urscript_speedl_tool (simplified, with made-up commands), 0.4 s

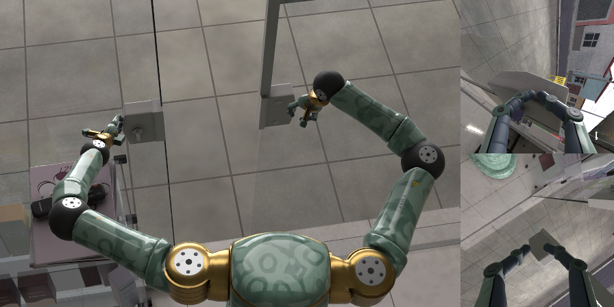R 187 1450 1013, -28 94 19, -91 -32 25, 14, tips 0 -13 96, 0 12 97. L -236 1572 1073, 23 48 85, 13 -88 46, 2, tips 0 5 96, 0 -7 97. Camera 2676, 2 85 53, 100 -2 0

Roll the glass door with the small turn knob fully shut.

right: speedl(in_tool([-0.137, -0.086, 0.113, -0.83, -0.42, 0.69]), a=5)
right: rq_move(211)
right: set_thumb([0.000, 0.000, 0.000])
right: set_index([0.000, 0.000, 0.000])
left: speedl(in_tool([-0.087, 0.022, 0.038, -0.05, 0.00, 0.01]), a=5)
left: rq_move(217)
left: set_thumb([0.000, 0.005, 0.001])
left: set_index([0.000, 0.000, 0.000])
